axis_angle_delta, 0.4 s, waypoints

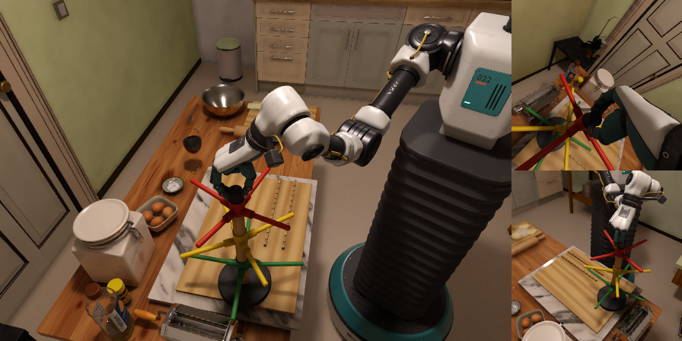R 617 -346 1178, 0 1 -100, 59 -81 -1, 23, tips 13 27 124, 23 66 125, 6 65 125, -10 40 58, -21 41 53. Base. Camera 973 15 1712, -56 -47 -69, -62 78 -3

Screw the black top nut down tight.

position: 0.0 0.0 0.0; rotation: -0.02 0.01 -1.00 38.1; gripper: 0.9; thumb: 0.3 1.2 -0.2; index: -0.1 -0.6 -0.1; middle: 0.0 -0.5 -0.2; ring: -0.1 0.1 -0.1; little: 0.0 0.0 -0.1
base: 0.0 0.0 0.0
